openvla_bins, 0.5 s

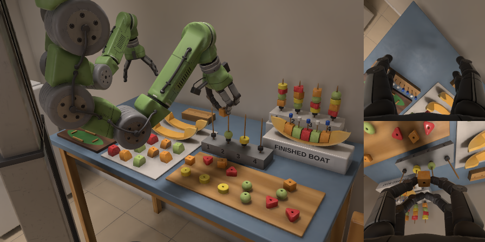R 146 -48 980, 40 71 58, -56 -31 77, 20, tips 18 -18 146, 18 18 146, -18 7 142, -18 -7 142. L -194 -219 1454, 16 80 58, 98 -19 -1, 126, tips 18 74 147, 18 -74 147, -18 -74 147, -18 74 147. Base. Camera 583, -8 -90 -43

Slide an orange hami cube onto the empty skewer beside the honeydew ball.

101 90 170 125 84 107 11 128 128 128 128 128 128 128 128 128 128 128 128 128 128 128 128 128 128 255 128 128 128 128 128 128 128 128 128 128 128 128 128 128 128
